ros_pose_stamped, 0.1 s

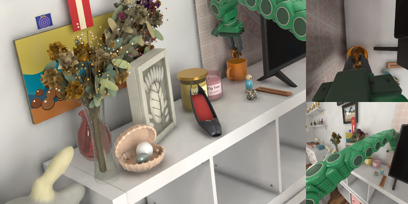R 867 -284 135, 4 -31 -95, -99 -14 0, 24. Camera -494 1314 736, 72 -59 -36, -66 -73 -13
pose: {position: {x: 0.8671, y: -0.2844, z: 0.1347}, orientation: {x: 0.746, y: -0.647, z: 0.118, w: 0.102}}
gripper: {position: 0.0244}

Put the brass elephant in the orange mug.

pose: {position: {x: 0.8682, y: -0.2864, z: 0.1253}, orientation: {x: 0.746, y: -0.647, z: 0.118, w: 0.102}}
gripper: {position: 0.0001}
